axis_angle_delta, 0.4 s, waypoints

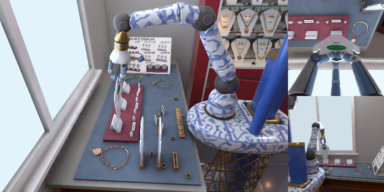R 576 60 1189, 14 0 -99, 50 86 7, 1, tips 0 -8 145, 5 2 145, -10 5 146. Base. Camera 412 826 1602, 5 -83 -55, -100 -6 -1

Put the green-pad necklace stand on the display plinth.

position: 1.7 -0.2 -2.4; rotation: -0.10 -0.16 0.98 1.8; gripper: 0.0; thumb: 0.0 0.9 -0.5; index: -1.3 -0.7 -0.9; middle: 1.4 -0.8 -0.9
base: 0.0 0.0 0.0
